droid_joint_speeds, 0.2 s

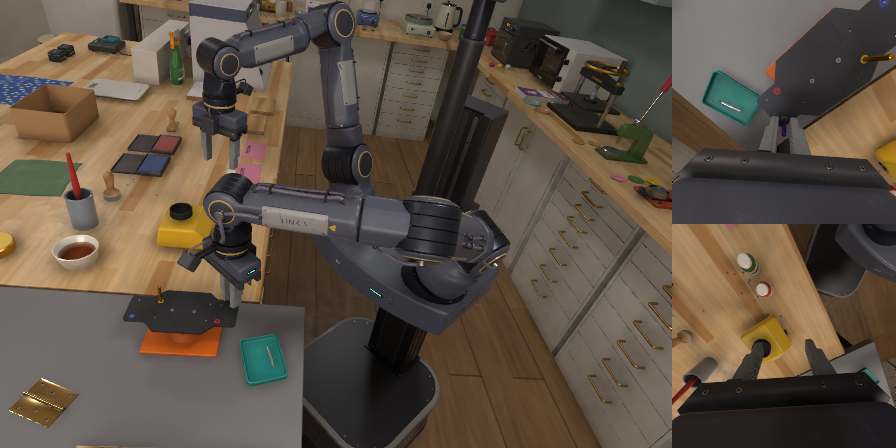R joints -10 2 -12 97 -20 81 159, 381 -310 214, 1 0 -100, -37 93 0, 60. L joints -8 61 45 66 -54 85 -122, 532 -35 88, 0 0 -100, 6 -100 0, 15. Torso joints 497. Camera 848 453 702, -62 -52 -59, -71 69 14

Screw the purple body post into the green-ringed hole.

[0.00, 0.00, 0.00, 0.00, 0.00, 0.00, 0.00, 0.46, -0.14, -0.09, -0.32, -0.01, 0.27, -0.13, 2.02, 0.87, -0.001]
